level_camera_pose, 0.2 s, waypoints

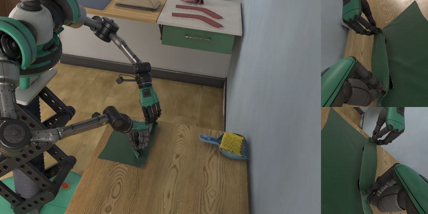R -1 937 1218, 25 97 -4, 50 -9 86, 0, tips 15 40 125, 22 52 126, 4 49 127, -13 47 121, -27 49 109. L 39 941 1405, 26 97 -5, -13 8 99, 0, tips 13 -39 125, 22 -49 125, 3 -51 125, -12 -47 122, -27 -49 109. Base. Camera 993, 5 53 85, 100 -9 0
R500734554525597496550491586000t500500500i500500500m500500500r500500500l500500500 L510735601526597495487508599000t500500500i500500500m500500500r500500500l500500500 B500500500

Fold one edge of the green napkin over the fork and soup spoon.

R494739555531595495549489586000t501517494i498490496m500493497r500501500l499500500 L505739602531595494488511599000t503482493i499509496m500504498
